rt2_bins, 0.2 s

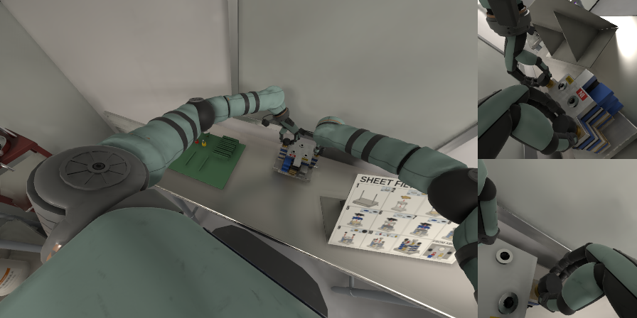R 593 -12 160, 0 0 -100, 97 -26 0, 27, tips 13 20 104, 18 60 106, 3 60 105. L 571 121 159, 0 0 -100, -20 98 0, 27, tips 15 -20 105, 19 -59 105, 4 -60 105. Base. Head 33 54. Camera 58 42 674, 50 32 -81, 54 -84 0

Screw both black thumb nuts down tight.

0 128 128 128 128 128 161 162 128 126 128 128 131 128 128 129 128 128 128 128 129 129 165 166 128 130 128 128 126 128 128 127 128 128 128 128 128 128
